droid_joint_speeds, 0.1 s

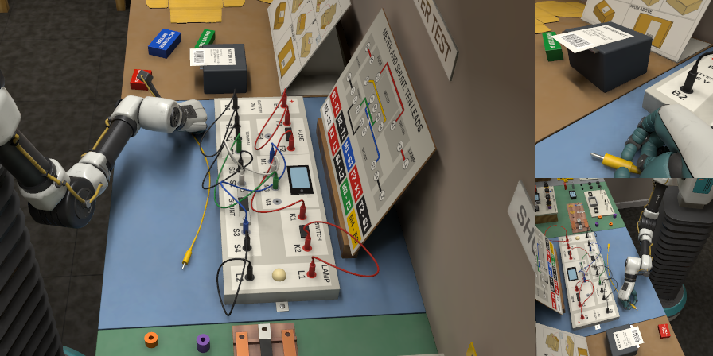R joints 11 11 82 7 -44 51, 561 -303 -4, 36 40 -84, 77 -64 3, 0, tips 18 35 105, 19 56 107, 6 44 71, -10 40 63, -21 39 56. Torso joints 461. Base. Camera -709 -829 1131, 70 17 -69, 26 -96 3

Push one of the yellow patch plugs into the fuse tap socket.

[0.00, 0.01, 0.11, 0.00, -0.10, 0.02, 1.00, 0.000, 0.000, 0.000, 0.000, 0.000, 0.000, 0.000, 0.000, 0.000, 0.000, -0.001, -0.014, 0.000, 0.000, 0.000, 0.000, 0.000, 0.000, 0.00]
